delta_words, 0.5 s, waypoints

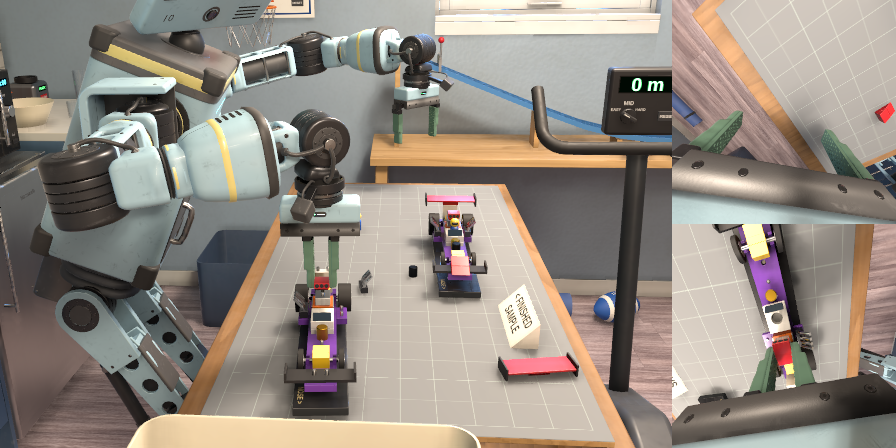R -27 419 934, 0 100 0, -100 0 1, 21. L 194 386 1723, 0 100 0, -78 0 -63, 110. Base. Camera 528, 0 34 94, 100 1 0

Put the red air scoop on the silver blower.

R down 9 near 1 tipaway 0 close 20 L right 0
